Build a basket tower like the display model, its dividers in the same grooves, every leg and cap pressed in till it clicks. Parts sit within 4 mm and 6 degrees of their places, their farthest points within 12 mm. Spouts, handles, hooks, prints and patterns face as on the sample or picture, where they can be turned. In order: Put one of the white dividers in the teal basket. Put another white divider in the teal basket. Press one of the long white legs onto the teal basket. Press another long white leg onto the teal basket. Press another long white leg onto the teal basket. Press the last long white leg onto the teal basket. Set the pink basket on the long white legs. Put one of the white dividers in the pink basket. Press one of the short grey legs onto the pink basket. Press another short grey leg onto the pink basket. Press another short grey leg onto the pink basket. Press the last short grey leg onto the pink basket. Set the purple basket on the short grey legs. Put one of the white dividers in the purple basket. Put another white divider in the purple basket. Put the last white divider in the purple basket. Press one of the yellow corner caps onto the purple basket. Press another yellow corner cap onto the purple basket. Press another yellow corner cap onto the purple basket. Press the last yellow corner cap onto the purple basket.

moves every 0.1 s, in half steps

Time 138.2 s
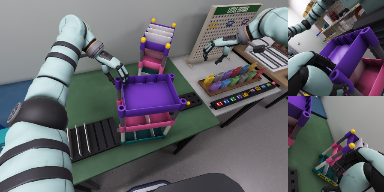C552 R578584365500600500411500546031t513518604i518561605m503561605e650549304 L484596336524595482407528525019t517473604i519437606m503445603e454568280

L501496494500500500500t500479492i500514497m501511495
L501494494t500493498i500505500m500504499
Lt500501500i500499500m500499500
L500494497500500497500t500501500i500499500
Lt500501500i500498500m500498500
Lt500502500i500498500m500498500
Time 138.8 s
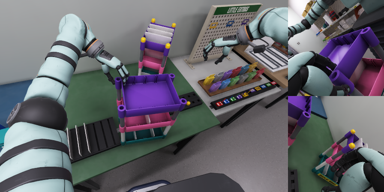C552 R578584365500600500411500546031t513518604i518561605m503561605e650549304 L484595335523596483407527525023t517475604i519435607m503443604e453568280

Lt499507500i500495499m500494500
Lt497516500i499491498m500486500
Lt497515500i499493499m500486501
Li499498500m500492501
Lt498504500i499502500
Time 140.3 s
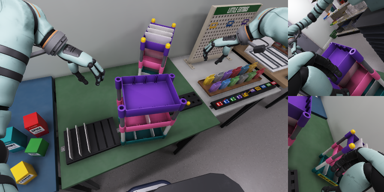C552 R577584365500600500411500546031t513518604i518561605m503561605e650549304 L464582319518598494402518502024t513479604i518443605m504442605e431571258

L438558446502470513500t500500501i500501500m500499500
L451574457502470513500t500496499i500503499m500502500e491560427
L462584466502472513500t500501500i500499500m500501500e508568437
L474592475501472512500i500499500e521568447
L483598483501474512500e531568455
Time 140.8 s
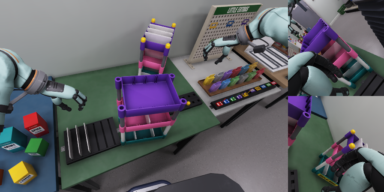C552 R577584365500600500411500546031t513518604i518561605m503561605e650549304 L451604308507600500404506474021t513477604i518444605m504443605e430587238

L492600489501478512500e541566468
L498600494500484510500e547562476
L500600497499490506500e549554486
L502600499e550546493
L502598499e549540499
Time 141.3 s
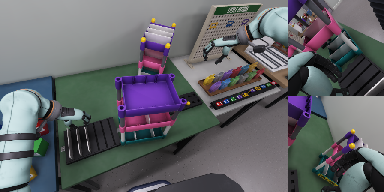C552 R578584365500600500411500546031t513518604i518561605m503561605e649549304 L450633307501600500408500461022t513478604i518443605m504443605e442603232

L500594497e546534501
L500584497
L502570499
L502554499
L500542497
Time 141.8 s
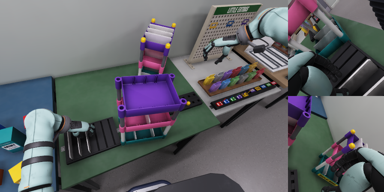C552 R578584365500600500411500546031t513518604i518561605m503561605e649549304 L450655307501600500408500461022t513478604i518443605m504443605e451610233

L500524497
hold
hold
hold
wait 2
L500496500
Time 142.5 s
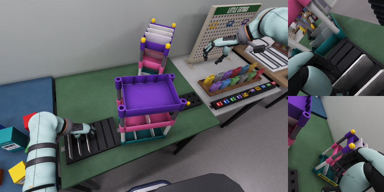C552 R578584365500600500411500546031t513518604i518561605m503561605e649549304 L450659307500600500408500461022t513478604i518443605m504443605e452610233

hold
L500496500
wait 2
Lt500496500i500503500m500503500
Lt500493500i501506499m500506498
Lt501489497
Lt502488496i500506498m500506497
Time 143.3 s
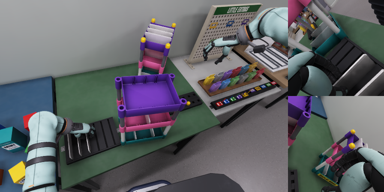C552 R578584365500600500411500546031t513518604i518561605m503561605e649549304 L450659307500600500408500461012t513472604i519448604m504448604e452610233

Lt502489496i500506498m500505497
Lt502490496i499506498m500505497
Lt502491496i500506498m500505497
Lt501490495m500505497
Lm500505497
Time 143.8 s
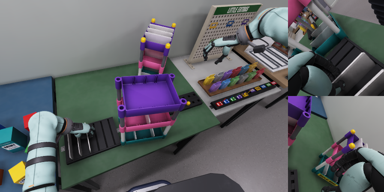C552 R578584365500600500411500546031t513518604i518561605m503561605e649549304 L450659307500600500408500461000t515464601i519452603m504452601e452610233

Lt501491496
hold
hold
L500468497i499506498
L500436497
L499414498e476484498
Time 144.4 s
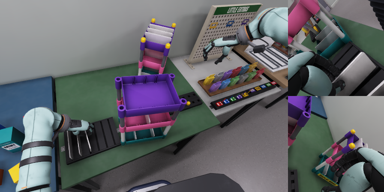C552 R578584365500600500411500546031t513518604i518561605m503561605e649549304 L450652307500600500408500461000t515464601i519452603m503453601e450609232

L500402500
L502394499
L500390497
L499388498e451456511
L499386498e452450515
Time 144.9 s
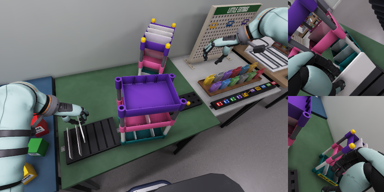C552 R577584365500600500411500546031t513518604i518561605m503561605e649549304 L450621307499600500408500461000t515464601i519452603m503453600e438600232

L504388499500504497500e451442518
L508388501501506494500e457436522
L517390503500508493500e464436529
L526392505500508493500e472438536
L540398508500508493500e482444540
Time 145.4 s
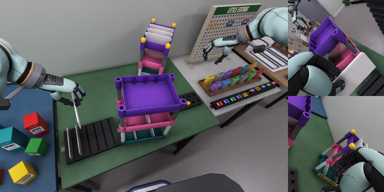C552 R577584365500600500411500546031t513518604i518561605m503561605e649549304 L455591309504600500406504467000t515464601i519452603m503453600e427583239

L553404511502510493500
L568416515502510493500
L579426516500510493500
L587438521500510493500e526476565
L595452522501510492500e538490569
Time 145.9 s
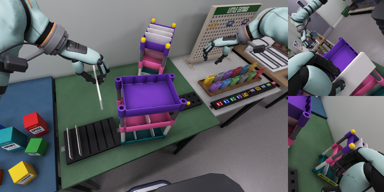C552 R577584365500600500411500546031t513518604i518561605m503561605e649549304 L475571314509600500403509477000t515464601i519452603m503453600e428571253

L601466523501510492500e546496566
L602476524501510492500e554500564
L605486525501508492500e562506561
L607498524501508492500e567514558
L604508523500508493500e572518551
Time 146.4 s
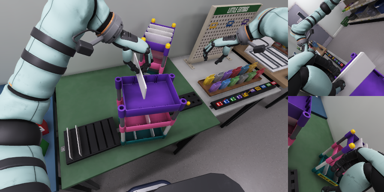C552 R578584365500600500411500546031t513518604i518561605m503561605e650549304 L504568322516599499402515485000t515464601i519452603m503453600e443571271

L601516523500508493500
L589526519501506494500
L569536516501506494500
L539538509
L513534501
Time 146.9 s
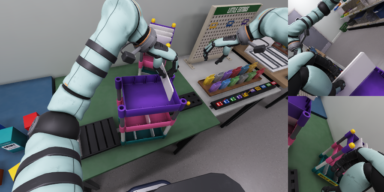C552 R578584365500600500411500546031t513518604i518561605m503561605e650549304 L523576327519598497402519490000t515464601i519452603m503453600e458577278

L500520497
L498506497502500499500
L498498497
hold
hold
hold
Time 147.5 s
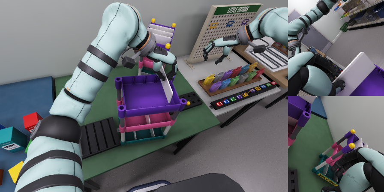C552 R578584365500600500411500546031t513518604i518561605m503561605e650549304 L523578327520598498402520491000t515464601i519452603m503453600e458579277

L498498497
hold
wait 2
L499502496498500507500
L499510496494500512500e506492508
L499514498496500508500
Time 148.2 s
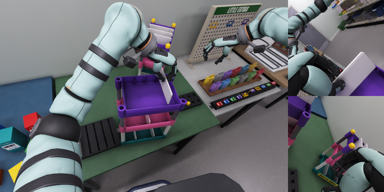C552 R578584365500600500411500546031t513518604i518561605m503561605e650549304 L523579326515599495402515490000t515464601i519452603m503453600e459578278

L499518498
L498522497
L499524496
L499524496
L498524497
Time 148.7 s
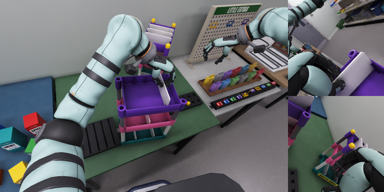C552 R578584365500600500411500546031t513518604i518561605m503561605e650549304 L523585326515599495401514490000t515464601i519452603m503453600e460582276

L499518498
L499512498
L498506497
hold
hold
